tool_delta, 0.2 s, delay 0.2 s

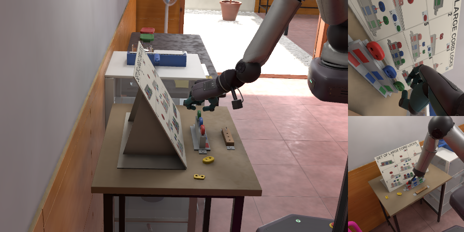R 105 520 1382, -7 82 57, -100 -7 -4, 10, tips 17 29 106, 18 65 108, 6 43 75, -10 40 66, -21 39 60. Base. Camera 1373, 2 37 93, 100 -4 0

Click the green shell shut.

R504500506t500499499i500500500m499500500r500500499l500500500 B500500500
